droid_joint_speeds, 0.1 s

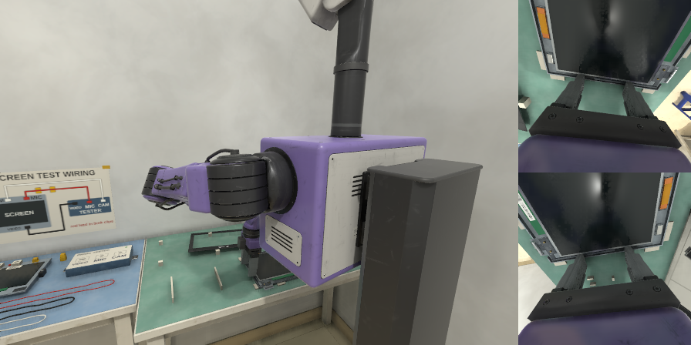R joints 68 66 74 124 35 87 -38, 344 -252 21, -3 -10 -99, 98 -19 -1, 70. L joints 82 18 65 100 51 84 -38, 398 37 22, 1 10 -99, -98 19 1, 70. Torso joints 819. Base. Camera -275 425 538, 82 -53 -21, -54 -84 1

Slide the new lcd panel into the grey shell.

[0.03, -0.03, -0.02, -0.02, -0.03, 0.07, -0.01, 0.26, 0.01, -0.05, -0.01, -0.04, 0.02, 0.07, 0.02, 0.25, 0.000, 0.000, 0.000, 0.00]
